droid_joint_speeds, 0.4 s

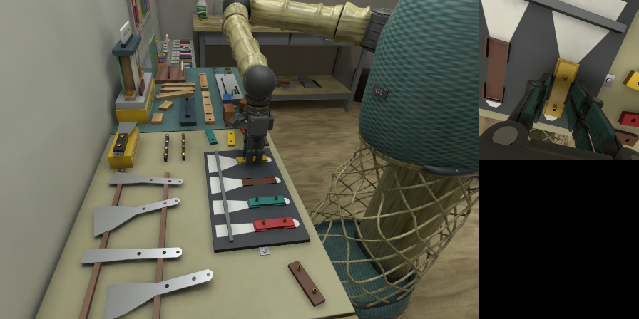R joints 95 36 74 125 85 77 -87, 557 -32 37, 0 0 -100, -7 -100 0, 35. Torso joints 655. Base. Camera 778 635 523, -21 -78 -59, -97 23 4

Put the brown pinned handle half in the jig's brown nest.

[0.03, -0.28, 0.11, -0.12, 0.12, 0.05, 0.41, 0.67, 0.004, 0.000, 0.000, 0.000]
